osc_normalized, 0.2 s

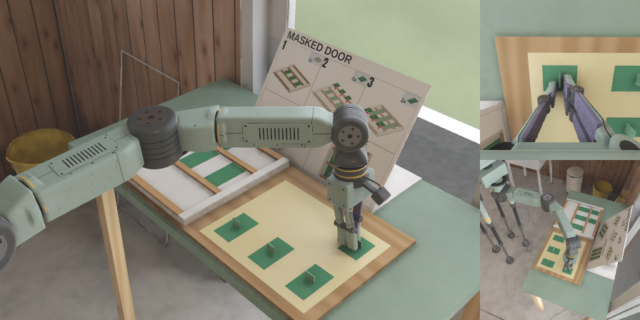R 894 -140 30, 3 -14 -99, -97 -23 0, 12. Camera 273 -821 854, 39 72 -58, 88 -48 -1

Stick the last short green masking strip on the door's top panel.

[0.000, 0.000, 0.000, 0.000, 0.000, 0.000, 0.99]
